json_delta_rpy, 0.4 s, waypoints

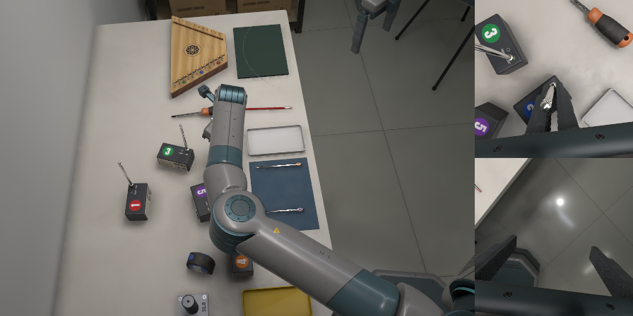R 721 -334 212, 0 0 -100, 0 -100 0, 128. L 808 197 71, 24 6 -97, 25 -97 0, 9. Camera 228 550 1126, 41 -30 -86, -64 -77 -4

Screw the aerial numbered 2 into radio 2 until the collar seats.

{"right": {"position": {"x": 0.6, "y": -0.8, "z": -0.4}, "rotation": {"roll": -0.1, "pitch": -0.1, "yaw": -0.1}}, "left": {"position": {"x": -0.4, "y": 5.3, "z": -4.0}, "rotation": {"roll": -0.1, "pitch": 0.6, "yaw": -37.2}, "grip": 0.00}}
